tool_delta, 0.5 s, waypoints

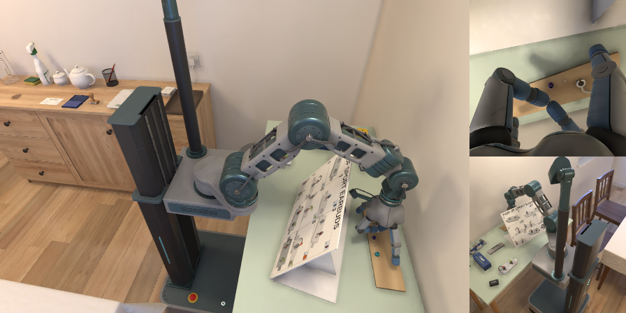R 410 820 531, 1 100 -3, 98 0 21, 2, tips 0 -10 127, 98 0 156, 0 11 127, -101 0 155. Base. Camera 864, -3 66 75, 100 5 0

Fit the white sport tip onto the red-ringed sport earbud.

R601555477500503485498t500502499i499500500m500496497r504500502 B500500500
